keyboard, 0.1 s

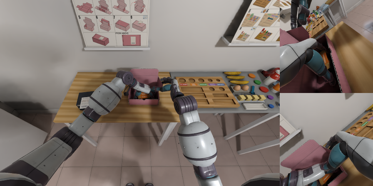R 126 545 500, -69 47 55, 65 7 76, 72, tips 21 13 154, 30 105 155, 6 104 155. L 30 699 504, 2 100 7, -99 3 -10, 119, tips 21 14 152, 30 -129 154, 6 -131 154. Base. Head 0 52. Camera 719, 0 79 62, 100 0 0

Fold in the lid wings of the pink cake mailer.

R> a12 r1 w2 x2 middle 0 -1 0
